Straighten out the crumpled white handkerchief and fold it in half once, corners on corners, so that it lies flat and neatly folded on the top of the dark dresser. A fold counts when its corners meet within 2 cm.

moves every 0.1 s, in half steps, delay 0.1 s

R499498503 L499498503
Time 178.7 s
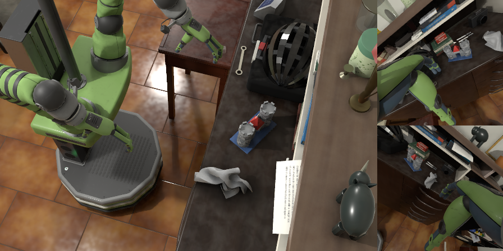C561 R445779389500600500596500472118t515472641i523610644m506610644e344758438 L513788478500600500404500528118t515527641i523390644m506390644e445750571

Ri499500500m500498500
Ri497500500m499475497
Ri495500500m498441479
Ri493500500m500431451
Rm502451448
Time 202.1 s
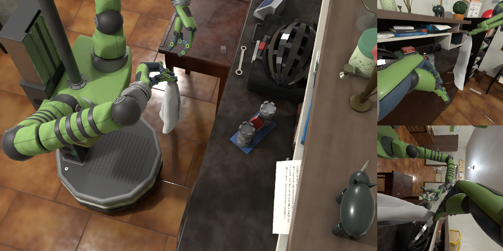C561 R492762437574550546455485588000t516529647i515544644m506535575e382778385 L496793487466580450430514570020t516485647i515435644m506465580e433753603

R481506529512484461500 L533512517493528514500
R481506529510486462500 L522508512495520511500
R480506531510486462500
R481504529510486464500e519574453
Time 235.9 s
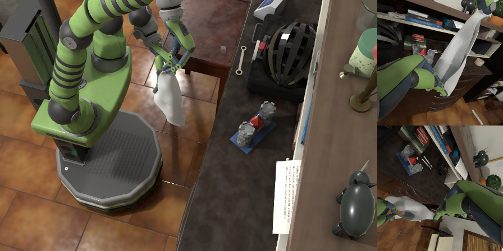C561 R490748434458584466582520447000t516532646i515546646m506537569e418753470 L482795446483571431403500524000t516472647i515457644m507463569e440750583

Re512508528
Re512508528
R492500496503500498500 L502494506503500498500
R487504487507502493500 L506488513507502496500
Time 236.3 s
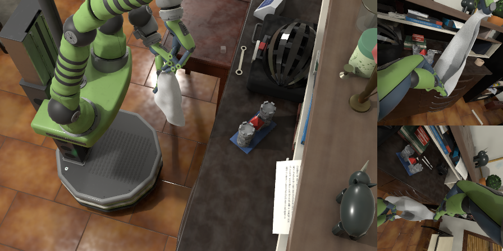C561 R490748434458584466582519447000t516532646i515546646m506537569e420754475 L482795446483571431403500524000t516472647i515457644m507463569e440750583

R475512473514502486500 L515474526512504489500
R462520461523502477500e416472475 L525462541520504484500
R453526452530502473500e392468462 L532452548527506479500
R449532452533504470500e382472449 L534446547530506480500
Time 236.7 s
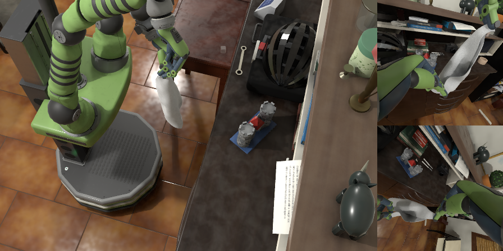C561 R486751430466591475584517448000t516532646i515546646m506537569e412752473 L486791452487577438404504526000t516472647i515457644m507463569e440750585

R452538460535504469500e380478451 L536444539532508479500
R454544468533504470500e387488468 L537442530530508477500
R454546478532504469500e391496484 L536438521530506477500
R455550487532504469500e394502497 L533436514529506478500
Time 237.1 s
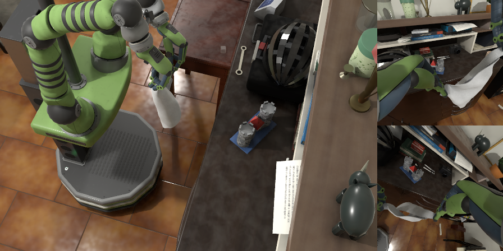C561 R479758424483598494585512449000t516532646i515546646m506537569e392747466 L493782459495588454406512532000t516472647i515457644m507463569e440750584

R455552497534504468500 L529434504529506478500
R457556505535504469500 L528432495530506477500
R461556514535504469500 L524432486530506477500
R466556521533504470500 L520432479530506477500e520504419
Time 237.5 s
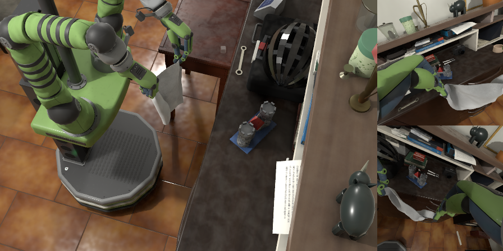C561 R473768425502599515586506449000t516532646i515546646m506537569e373748467 L499771460506595470409518538000t516472647i515457644m507463569e444750577

R473556528533504470500 L512434471529508478500
R480556535533504470500 L504434466530508477500
R491556537534504468500 L494438463530506477500
R501554540534504468500 L486442461530506477500
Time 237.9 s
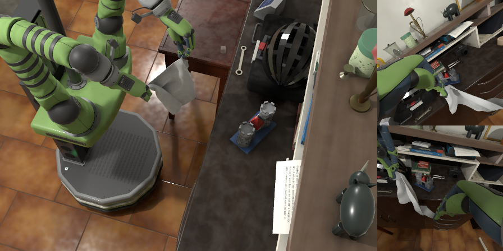C561 R470777431520592534585501447000t516532646i515546646m506537569e360752471 L502760456518598487414522546000t516472647i515457644m507463569e448751562

R508550540533504470500 L477448462529506478500
R516546542533504470500 L470452462529506478500
R519538535528504474500 L469460468525506480500
R517530529523504480500e474510486 L473470475520504484500
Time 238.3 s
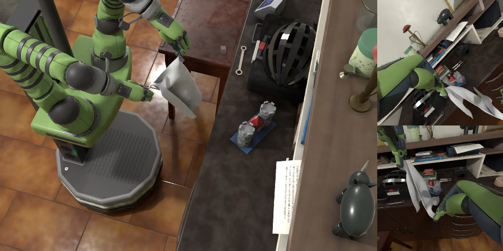C561 R473785438537578550583496445000t516532646i515546646m506537569e350755470 L499751450530595503419524553000t516472647i515457644m507463569e446755544

R511518519514502488500e486506493 L484482487512502489500
R504508514507502493500e493502497 L492490496
hold
R499500503
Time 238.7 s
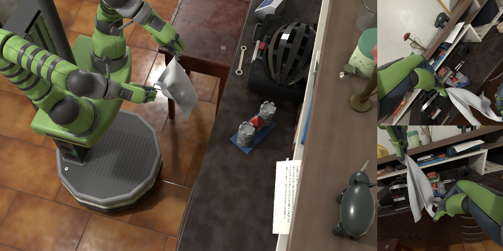C561 R476788441544570556582494443000t516532646i515546646m506537569e346756468 L497748447536593509421525556000t516472647i515458644m507463569e443757534

hold
hold
hold
hold
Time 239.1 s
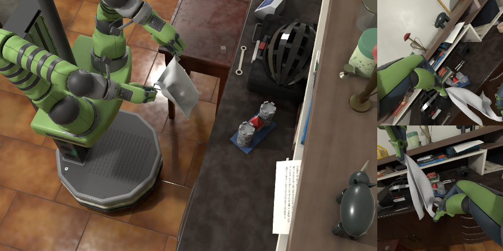C561 R476788441544570556582494443000t516532646i515546646m506537569e346756468 L497747447536593509421525556000t516472647i515458644m507463569e443757534

hold
hold
hold
hold
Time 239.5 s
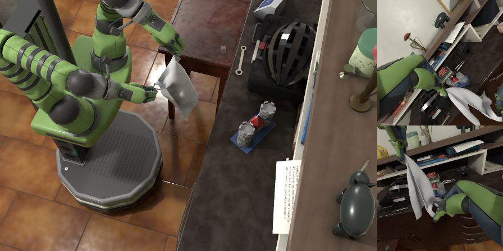C561 R476788441544570556582494443000t516532646i515546646m506537569e346756468 L497747447536593509421525556000t516472647i515457644m507463569e443757534

hold
hold
hold
hold
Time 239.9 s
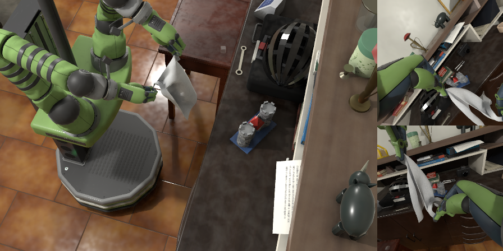C561 R476788441544570556582494443000t516532646i515546646m506537569e346756468 L497747447536593509421525556000t516472647i515457644m507463569e443757534

hold
hold
hold
hold
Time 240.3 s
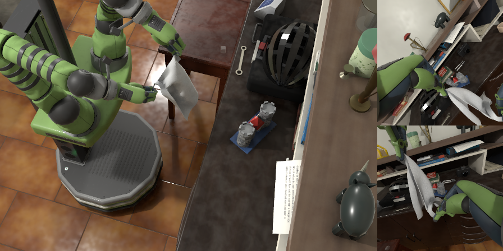C561 R476788441544570556582494443000t516532646i515546646m506537569e346756468 L497747447536593509421525556000t516472647i515457644m507463569e443757534

hold
hold
hold
hold
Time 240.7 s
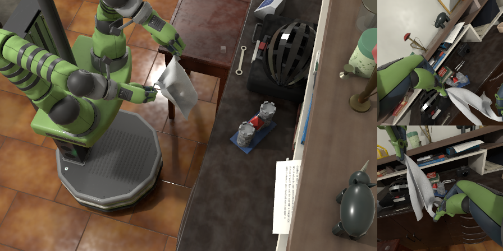C561 R476788441544570556582494443000t516532646i515546646m506537569e346756468 L497747447536593509421525556000t516472647i515457644m507463569e443757534

hold
hold
hold
hold
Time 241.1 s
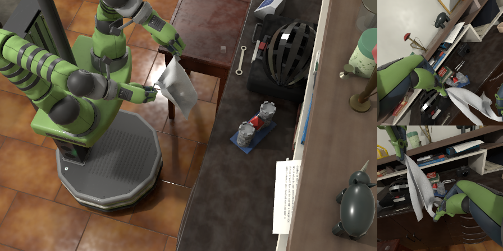C561 R476788441544570556582494443000t516532646i515546646m506537569e346756468 L497747447536593509421525556000t516472647i515457644m507463569e443757534

hold
hold
hold
hold
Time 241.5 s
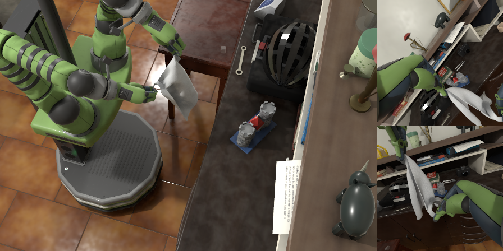C561 R476788441544570556582494443000t516532646i515546646m506537569e346756468 L497747447536593509421525556000t516472647i515457644m507463569e443757534

hold
hold
hold
hold
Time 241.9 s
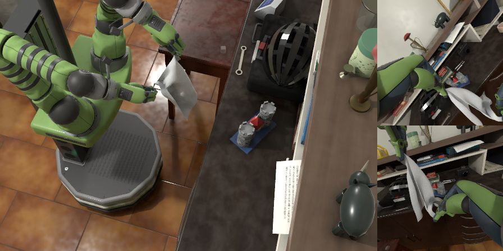C561 R476788441544570556582494443000t516532646i515546646m506537569e346756468 L497747447536593509421525556000t516472647i515457644m507463569e443757534

hold
hold
hold
hold
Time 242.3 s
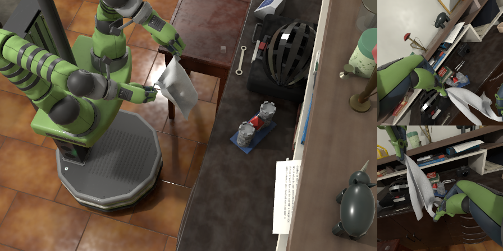C561 R476788441544570556582494443000t516532646i515546646m506537569e346756468 L497747447536593509421525556000t516472647i515457644m507463569e443757534

hold
hold
hold
hold
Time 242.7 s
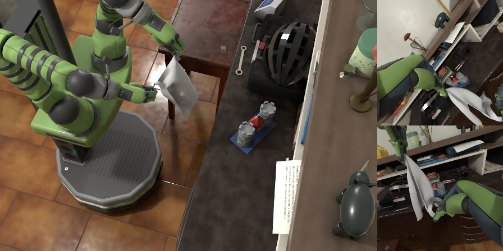C561 R476788441544570556582494443000t516532646i515546646m506537569e346756468 L497747447536593509421525556000t516472647i515457644m507463569e443757534

hold
hold
hold
hold
